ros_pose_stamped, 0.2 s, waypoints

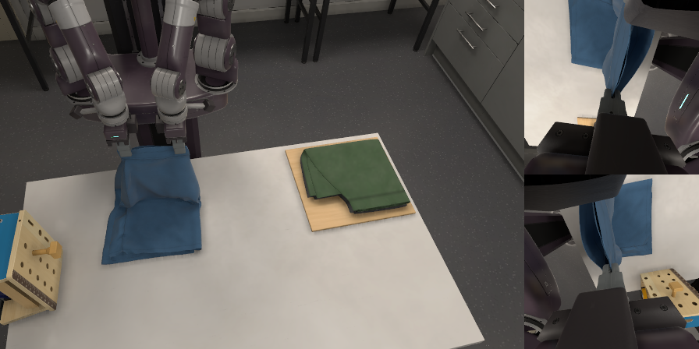R 310 -74 280, 0 -1 -100, 100 -2 0, 4. L 315 64 277, -1 1 -100, -100 2 1, 4. Base. Camera 1055 112 1139, -58 14 -80, 17 98 5
right_pose: {position: {x: 0.3096, y: -0.0745, z: 0.2804}, orientation: {x: 0.715, y: 0.699, z: -0.002, w: 0.002}}
right_gripper: {position: 0.0037}
left_pose: {position: {x: 0.3152, y: 0.0639, z: 0.2774}, orientation: {x: 0.698, y: -0.716, z: -0.008, w: 0.003}}
left_gripper: {position: 0.0044}
base: {forward: 0.0000, left: 0.0000, turn_left: 0.000}

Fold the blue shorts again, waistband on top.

right_pose: {position: {x: 0.3093, y: -0.0745, z: 0.2806}, orientation: {x: 0.715, y: 0.699, z: -0.002, w: 0.002}}
right_gripper: {position: 0.0000}
left_pose: {position: {x: 0.3149, y: 0.0639, z: 0.2778}, orientation: {x: 0.699, y: -0.715, z: -0.007, w: 0.001}}
left_gripper: {position: 0.0000}
base: {forward: -0.0003, left: 0.0000, turn_left: 0.000}
